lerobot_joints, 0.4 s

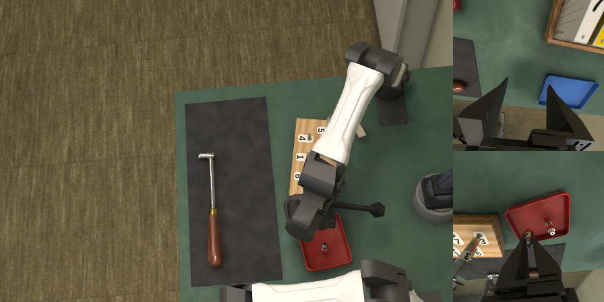R joints 59 31 80 65 98 56, 257 51 55, 17 0 -99, -4 100 -1, 12. L joints 1 23 80 76 91 -1, 396 297 104, 1 1 -100, 3 100 1, 75. Camera 363 602 1553, 6 -45 -89, -99 6 -9
{"right_j1.pos": 59.1, "right_j2.pos": 30.6, "right_j3.pos": 79.6, "right_j4.pos": 64.7, "right_j5.pos": 98.4, "right_j6.pos": 56.4, "right_grip.pos": 16, "left_j1.pos": 0.8, "left_j2.pos": 23.3, "left_j3.pos": 80.1, "left_j4.pos": 75.9, "left_j5.pos": 90.5, "left_j6.pos": -0.7, "left_grip.pos": 100}

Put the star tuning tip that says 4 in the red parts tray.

{"right_j1.pos": 59.1, "right_j2.pos": 30.7, "right_j3.pos": 82.0, "right_j4.pos": 61.8, "right_j5.pos": 98.4, "right_j6.pos": 56.4, "right_grip.pos": 3, "left_j1.pos": 0.8, "left_j2.pos": 23.3, "left_j3.pos": 80.1, "left_j4.pos": 75.9, "left_j5.pos": 90.5, "left_j6.pos": -0.7, "left_grip.pos": 100}
